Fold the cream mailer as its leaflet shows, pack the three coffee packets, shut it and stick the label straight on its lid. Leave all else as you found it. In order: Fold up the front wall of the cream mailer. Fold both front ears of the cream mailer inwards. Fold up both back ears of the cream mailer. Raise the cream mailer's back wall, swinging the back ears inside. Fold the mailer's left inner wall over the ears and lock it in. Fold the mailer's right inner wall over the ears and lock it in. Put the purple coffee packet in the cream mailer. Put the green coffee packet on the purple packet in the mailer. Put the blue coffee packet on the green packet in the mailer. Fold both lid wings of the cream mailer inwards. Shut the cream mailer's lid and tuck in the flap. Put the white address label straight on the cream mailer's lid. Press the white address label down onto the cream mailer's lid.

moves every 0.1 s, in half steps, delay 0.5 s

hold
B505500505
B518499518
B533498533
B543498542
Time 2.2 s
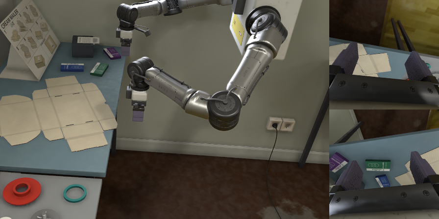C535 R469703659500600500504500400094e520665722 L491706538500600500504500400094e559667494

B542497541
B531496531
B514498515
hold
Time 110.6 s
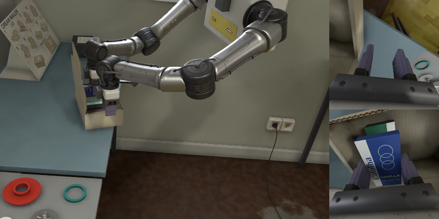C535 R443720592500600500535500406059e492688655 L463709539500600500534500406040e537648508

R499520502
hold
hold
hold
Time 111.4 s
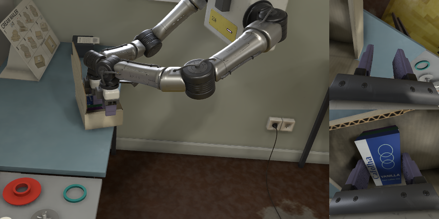C535 R443731592500600500535500406070e495690655 L463709539500600500534500406040e537648508

R500462500 L500474497500504503500
R499426504499498502468 L499450494502508507500
R492418514495492503500 L496454492504518514500
R488432524492486504500 L498472493506526518500
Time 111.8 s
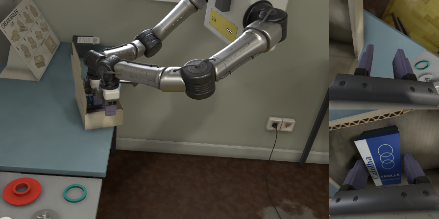C535 R443731592500600500535500406072e495690655 L463709539500600500534500406040e537648508

R488450531488478506500 L500482497508530519500
R488466531483472509500 L499482494508532519500
R485474532480470509500 L496484492507532521500
R484476536480470509500 L493486492508530522500
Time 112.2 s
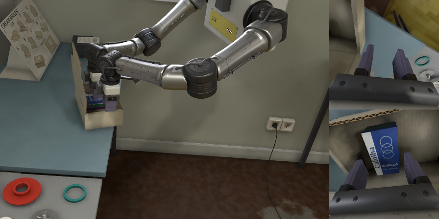C535 R443721592499600499536500407071e493689655 L463702539496600502530503405040e538646506

R484478539481470511500 L491488493509530520500
R482478539481470511500 L489490491508530519500
R482480539481468511500 L487492490507530521500
R484478539481468511500 L486494492508532522500
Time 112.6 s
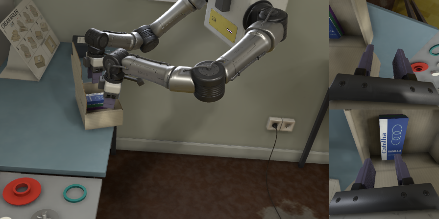C535 R440711599494599488552492415040e491689664 L463698537483598509506510401040e544645500

R486478540480470509500 L483498492508532522500
R484478539480470509500 L482498491508530522500e508508496
R484476539481468511500 L482498491508530522500
R483478538481470511500 L480496489507530521500
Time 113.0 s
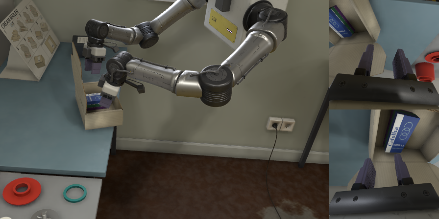C535 R436706607492596472571486431040e491689676 L461695535471594520482516403040e549646496

R483480535480470509500 L482498491507532521500
R479482532480470509500 L483500492508532519500
R474482526481468511500 L485500490508530522500
R469486519481468511500 L485498490508530522500
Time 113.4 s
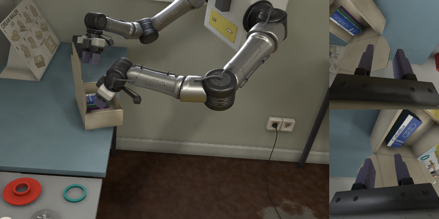C535 R433701616493590456586484452040e491689688 L457695534463587534457516411040e552649495

R466488514481470511500 L483498489507532521500
R464492510481470511500 L483496492507532521500
R459492503481470511500 L483498492508530522500
R457496499481470511500 L486498492507528521500
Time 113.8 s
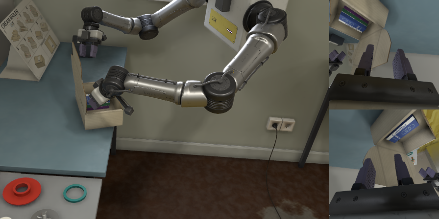C535 R429696623498582442596485476040e491687696 L453694531460578548435513425040e552652496

R457498496481472511500 L492498494503518512500
R461498497485476509500
R478498498491486505500
L500502500500500500500
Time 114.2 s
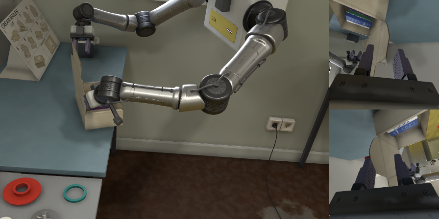C535 R421694626507573432600492501040e488683696 L450693529461569561418505443040e550656500

hold
hold
R505522478503500500500 L487520523500500497500
R511542455504500498500 L474538546501502496500
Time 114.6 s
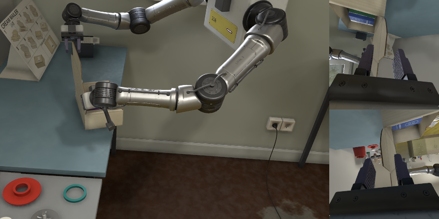C535 R412693625516564425598500521040e481677689 L448693528463564567412500452040e547658503

R513546452 L474544551
R511536460 L479536539
R506522477 L488522521
hold
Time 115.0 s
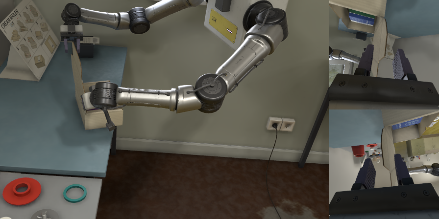C535 R412694625516564425598500521040e480676688 L448694529463564567412500452040e547658503

L500500500
R500498500500500500497 L500500500500500500497
R500500500500500500496 L500500500500500500496
R500500500
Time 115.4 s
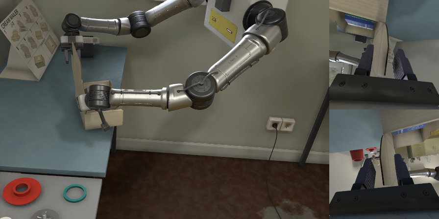C535 R415703615517565426598499521040e482679682 L443702539465564568412502453040e540661512

hold
R501498498500500500497
L500500500500500500497
R500500500500500500497
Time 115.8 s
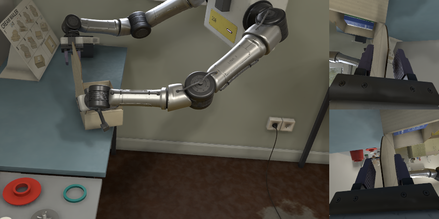C535 R415703615517565426598499521040e482679682 L443703539465564568412502453040e540662512

L500500500500500500497
R500500500500500500497
L500500500500500500497
R500500500500500500497
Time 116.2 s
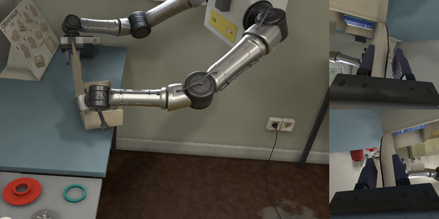C535 R415703615517565426598499521033e482679682 L443702539465564568412501453033e540662512

L500500500500500500497
R500500500500500500497
L500500500500500500497
R500500500500500500497
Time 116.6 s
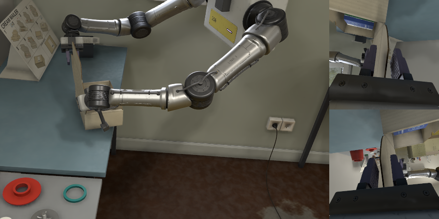C535 R415703615517565426598499521027e482679682 L443702539465564568412501453027e540661512

L500500500500500500497
R500500500500500500497
L500500500500500500497
R500500500500500500497
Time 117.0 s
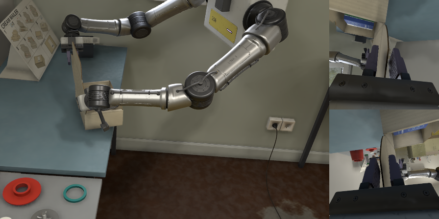C535 R415703615517565426598499521021e482679682 L443702539465564568412501453021e540661512

L500500500500500500497
R500500500500500500497
L500500500500500500497
R500500500500500500497
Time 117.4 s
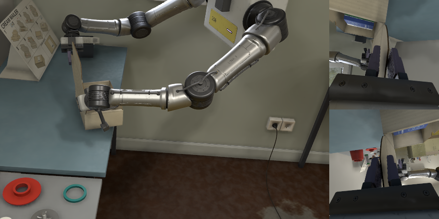C535 R415703615517565426598499521015e482679682 L443702539465564568412501453015e540662512

L500500500500500500497
hold
hold
R502500501500504500500 L503500500500496500500
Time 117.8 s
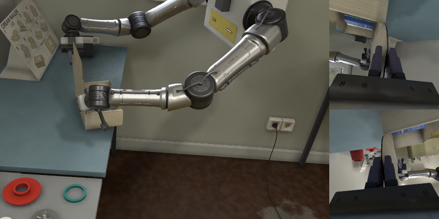C535 R415703615517565426598499521007e482679682 L443702539465564568412501453008e540662512

R515502504500516500500 L513502506499484502500e531506468
R525502507499530502500 L524502512499470502500
R529502505499536502500 L527502514499464502500
R523502503500538500500 L520502513500462500500
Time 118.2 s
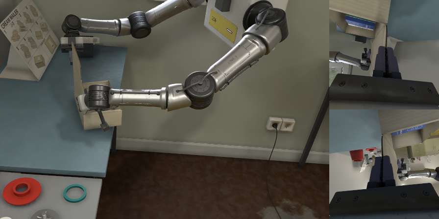C535 R415703615517565426598499521002e482679682 L443702539465564568412502453003e540661513

R518502499500538500500 L513502513500462500500
R517502498500538500500 L511502512498464499500
R518502497501536498500 L512502514500464497500
R517502495501536498500 L510502516501464498500
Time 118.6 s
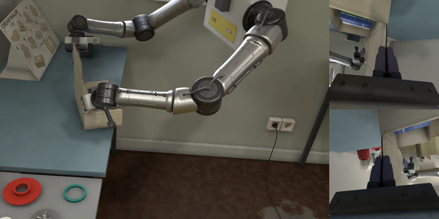C535 R418703616505565424600500507002e487685686 L446702540454564562420500440003e546663507

R517502495500538500500 L509502517501464498500e509500495
R518502494500538500500 L509502517500462500500e508514503
R517502491500536500500 L508502519500462500500
R517502491499536502500 L508504519500464503500
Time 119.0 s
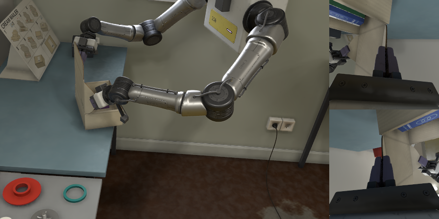C535 R423703616483565426598501478002e496693692 L449702543439564546439500421003e555663500

R516504490498536503500 L505504519500464503500
R517504488498536503500 L503504518500462503500
R516504487498536503500 L502504520499462504500
R514504486498536503500 L501504518499462504500
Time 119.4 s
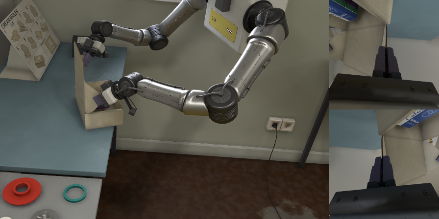C535 R426703615463564433588501452002e504698693 L451702547428564528464500407003e557663499

R514504486498536503500 L501504518502462504500
R512504484496534502500 L499504517502464504500
R512504484495534503500 L498504519501464506500
R512506484494534508500 L499506520501464508500e484530552
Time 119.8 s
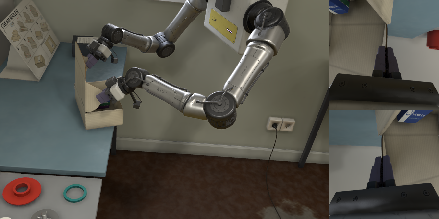C535 R430703613444562445571502429002e513705687 L453703551421562507491499400003e559674504

R516508487493530512500 L502508517500468513500e492528545
R516512490490522515500 L506512515498476516500e503528538
R515518497490512523500 L511518512494486523500e518530525
R516522502488504531500 L515522510491496531500
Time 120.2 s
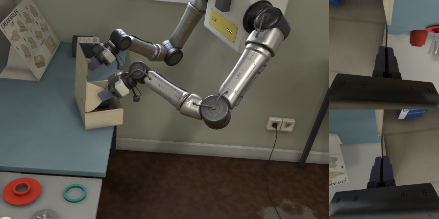C535 R433704610429559461549501413002e522710676 L453703555420558484518499402003e558683515

R518524507488500531500 L516526505489500533500
R516524505489498530500 L516524505489500530500
R513522503490500528500 L513524503490500528500
R509520502490500525500 L510522503490502525500
